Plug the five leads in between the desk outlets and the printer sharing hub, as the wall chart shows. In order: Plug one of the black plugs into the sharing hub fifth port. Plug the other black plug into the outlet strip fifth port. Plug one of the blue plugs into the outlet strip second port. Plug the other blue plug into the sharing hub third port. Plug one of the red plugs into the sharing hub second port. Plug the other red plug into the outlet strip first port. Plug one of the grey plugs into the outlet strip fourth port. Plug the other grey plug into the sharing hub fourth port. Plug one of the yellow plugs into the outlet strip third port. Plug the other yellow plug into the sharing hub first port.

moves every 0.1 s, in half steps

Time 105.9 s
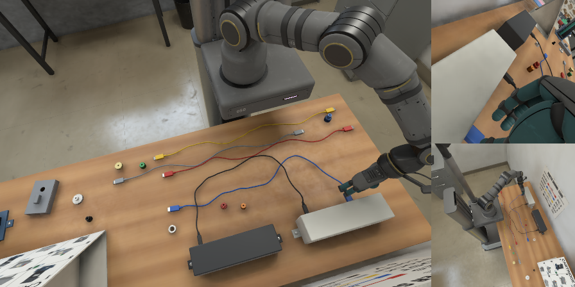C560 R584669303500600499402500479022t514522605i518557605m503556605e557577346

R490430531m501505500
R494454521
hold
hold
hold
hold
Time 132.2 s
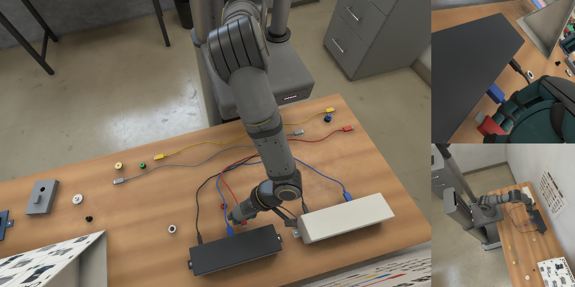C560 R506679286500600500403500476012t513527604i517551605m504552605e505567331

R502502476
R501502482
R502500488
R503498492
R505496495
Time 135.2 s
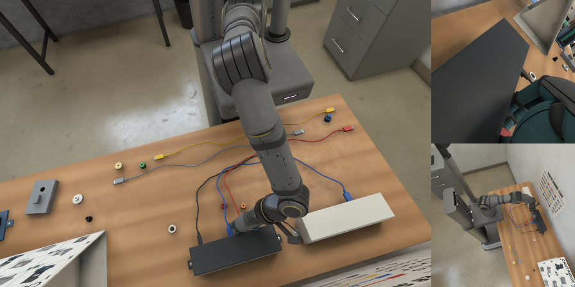C560 R507680280499600501401500485010t505530603i517551605m503554606e506573328

hold
R503498492498496500500t512528487i500480491m501486494
R503498496498494500500t511525489i500482492m501487494
R499498504498492498500t511523491i500484494m501488495
R498498512500492498500t510521492i500485494m501489495
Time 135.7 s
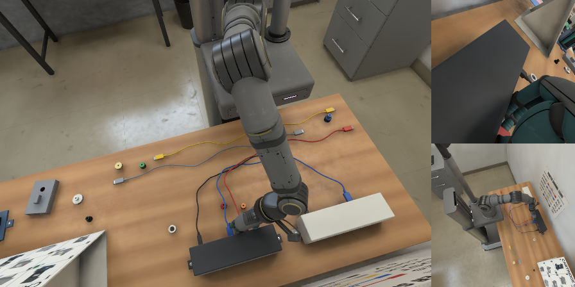C560 R507679281500600500402500482011t507529604i518551605m503554606e506572329

R498498512500494498500t509520493i500486495m501490496
Rt507520492i499487495
Rt504520492i498488495m501493497
R497500504t503519493
Rt502519493
Ri499488496
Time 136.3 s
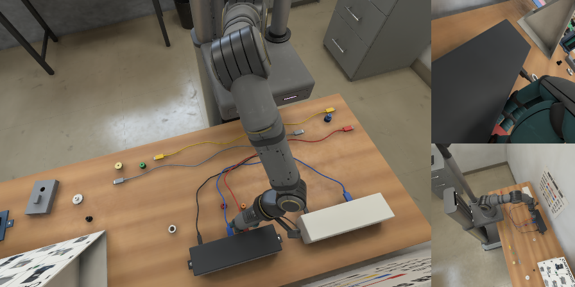C560 R507679281500600500402500479012t510528604i518551605m504552606e506570329

R499498496t502518493
R500498490t501514495i500491497m500495498
R500498490t501505499i500497499m500498499
Rt502499500i500501500m500501500
R501500494t502499500i500502500
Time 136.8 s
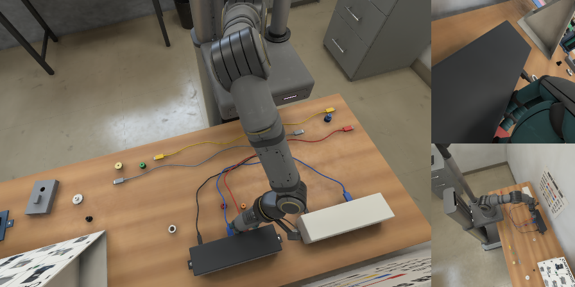C560 R507679280500600500402500480014t508526604i518552605m504554606e506571329

Rt502498500i500502500m500501500
Rt501498500i500502500m500502500
Rt501494500i500506500m500505500
Rt502494500i500508500m500505499
Rt502496500i500508500m500503499
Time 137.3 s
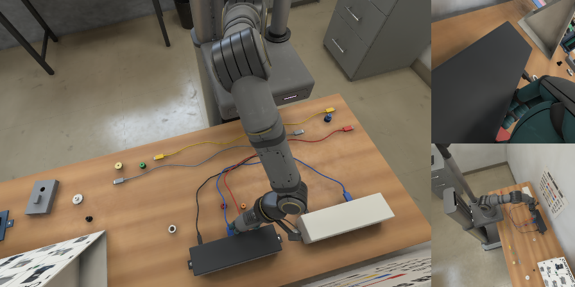C560 R507679280500600500402500480024t510521604i518557605m504558606e506571329

Ri500506500
Rt501500500i500504500
Rt501500500
R498496498i501499500
R498486500i501498500
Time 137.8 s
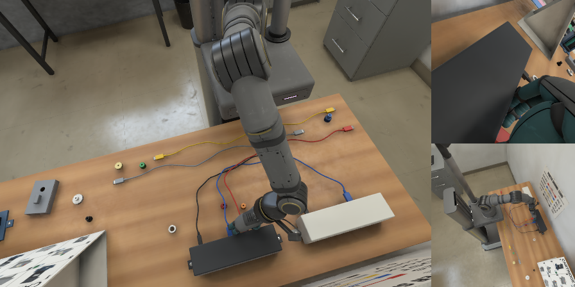C560 R507679280500600500402500480029t512520604i517562605m504559605e506571329

R497472504t501498500i501499500m500502500
R495462515
R493460525
R496472524
hold
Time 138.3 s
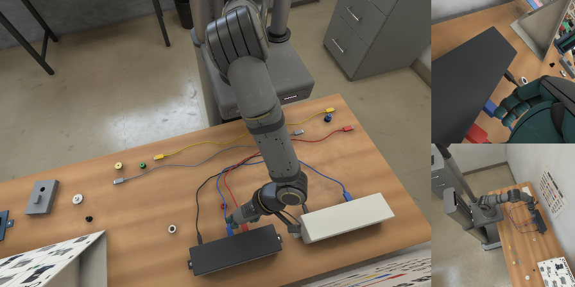C560 R506672283500600500402500480031t513518604i518561605m504561605e505564332

R499496504
hold
hold
R499512494500496500500t500501500i499499500
R500522490500492500500t500506499i499496499m500498499
R500532490t500501500i500499500m499500500
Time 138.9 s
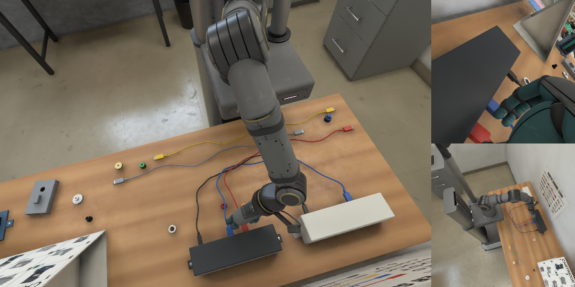C560 R506674283500600500403500477027t513520604i517559605m504560605e505565332

R499532494500494500500t500506499i500496499m500498500
R498530498t500499501i500500501m500499501
R500524500t500503500i500498500m500499500
R500514500t500497500i500501500
Rt500498500i500501500
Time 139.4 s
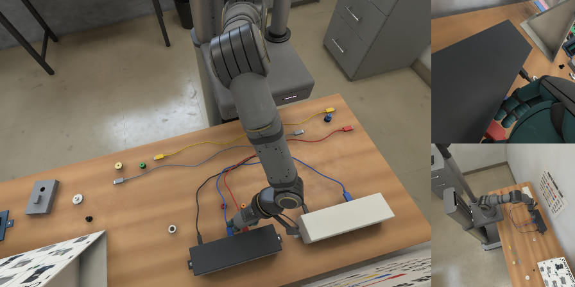C560 R506680282500600500403500475025t513521604i518558605m503559605e505569330

hold
Rt500501500i500498500m500498500
Rt500504500i500496500m500496500
R500500500i500496500
Rt500503500i500496500m500496500
Rt500503500i500496500m500496500
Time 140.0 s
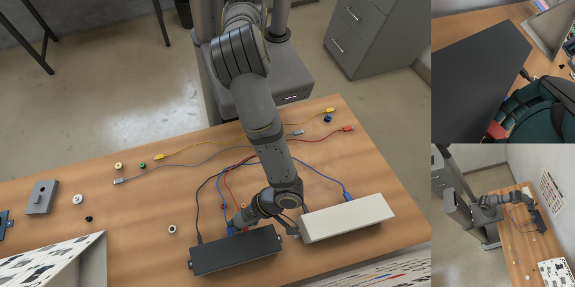C560 R506680282500600500403500475019t513524604i518555605m503555605e505569330

Ri500496500m500496500
Rt500503500i500495500m500496500
Rt500499500i500499500m500501500
Rt500506498i500497498m500499499
Rt501513496i500493497m500497498
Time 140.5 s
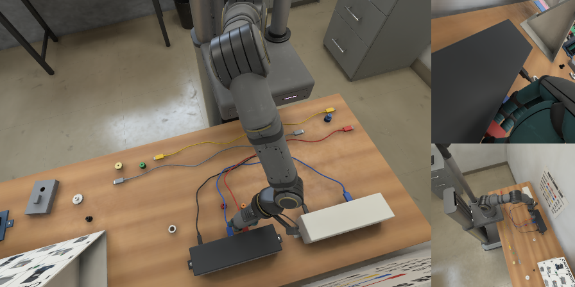C560 R506680282500600500403500475015t513524604i518551605m503553605e505569330

Rt501517494i499490496m500495498
Rt501516495
hold
hold
Rm501495498
Ri500490497
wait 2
R502498500500504500500t503523490i500484493m500492496
